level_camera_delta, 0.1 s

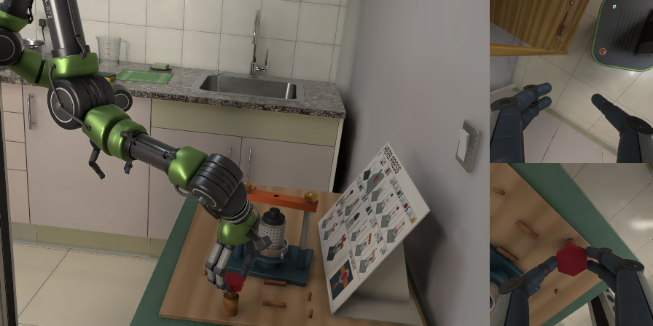R 29 591 917, -1 100 -2, -70 -2 -71, 38, tips 0 -27 145, 12 28 146, -12 28 146. L -353 657 1578, 23 97 8, -92 25 -30, 59, tips 0 39 145, 12 -37 146, -12 -37 146. Base. Camera 1500, 3 35 94, 100 -9 0

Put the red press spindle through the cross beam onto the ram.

R500500500500500500485t500510498i500491498m500491498 L500500500500500500501t500500500i500500500m500500500 B500500500
